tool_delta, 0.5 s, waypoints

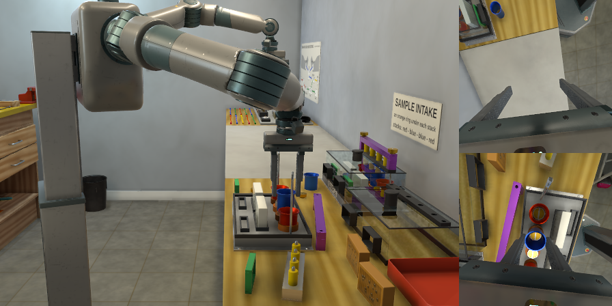R 158 374 1166, 0 100 0, -100 0 0, 53. L 168 156 1890, 0 100 0, -100 0 6, 128. Base. Camera 483, 0 22 98, 100 0 0

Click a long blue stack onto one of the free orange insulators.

R499502523500501499490 L499501500500500500500 B500500500
